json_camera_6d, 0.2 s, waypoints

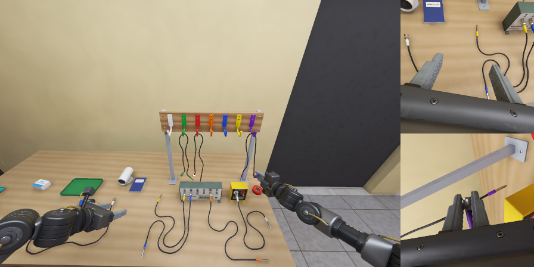R 314 224 802, -29 -22 93, -5 97 22, 14. L -348 310 601, 23 25 94, 95 17 -28, 75. Base. Head 0 31. Camera 787, 0 -85 -52
{"right": {"position": [0.314, 0.224, 0.802], "rotation": [0.956, -0.012, 0.292, -0.054, 0.975, 0.216], "gripper": 0.014}, "left": {"position": [-0.348, 0.310, 0.601], "rotation": [0.229, -0.953, 0.200, 0.946, 0.169, -0.279], "gripper": 0.075}, "base": [0.000, 0.000, 0.000], "head": [-0.001, 0.549]}

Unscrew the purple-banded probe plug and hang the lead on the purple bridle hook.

{"right": {"position": [0.310, 0.226, 0.814], "rotation": [0.954, 0.010, 0.300, -0.071, 0.979, 0.190], "gripper": 0.000}, "left": {"position": [-0.348, 0.310, 0.601], "rotation": [0.229, -0.953, 0.200, 0.945, 0.168, -0.279], "gripper": 0.075}, "base": [0.000, 0.000, 0.000], "head": [-0.004, 0.551]}
